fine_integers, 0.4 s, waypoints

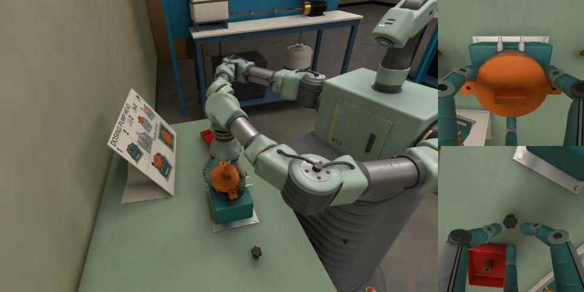R 335 -355 85, 0 0 -100, 92 -39 0, 33, tips 0 -25 146, 22 12 147, -21 12 147. L 426 -168 139, 0 0 -100, -21 98 0, 106, tips 0 62 147, 53 -30 147, -53 -29 147. Base. Camera 679 316 669, -35 -72 -60, -88 48 -7
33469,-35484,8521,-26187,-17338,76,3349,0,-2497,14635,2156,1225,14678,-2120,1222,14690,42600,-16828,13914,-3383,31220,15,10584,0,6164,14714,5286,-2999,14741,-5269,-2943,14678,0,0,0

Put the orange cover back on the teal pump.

33401,-35539,7129,-25643,-18069,47,3405,0,-2562,14704,2154,1234,14615,-2146,1245,14700,42524,-16883,13874,-3374,31209,0,9111,0,5631,14736,3491,-2401,14770,-3659,-2362,14678,2,19,2
